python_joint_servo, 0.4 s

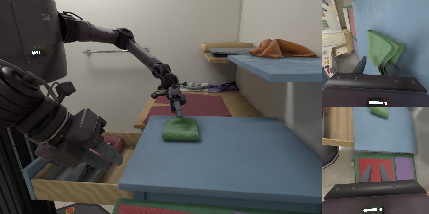R joints 101 96 -116 129 -42 -1 21, 430 -263 278, 45 42 -78, 87 0 50, 24. L joints 76 59 -110 87 -13 31 -43, 551 168 194, 26 -79 -56, 0 57 -82, 52. Torso joints 723. Base. Camera 585 -579 510, -14 93 -33, 99 14 -4
right.servo_j([1.769, 1.684, -2.019, 2.260, -0.730, -0.024, 0.373])
right.gripper.move(0.024)
left.servo_j([1.330, 1.024, -1.927, 1.523, -0.220, 0.541, -0.752])
left.gripper.move(0.052)
torso.move(0.723)
base.move(0.000, 0.000, 0.000)

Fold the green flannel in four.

left.servo_j([1.348, 1.056, -1.928, 1.524, -0.241, 0.571, -0.764])
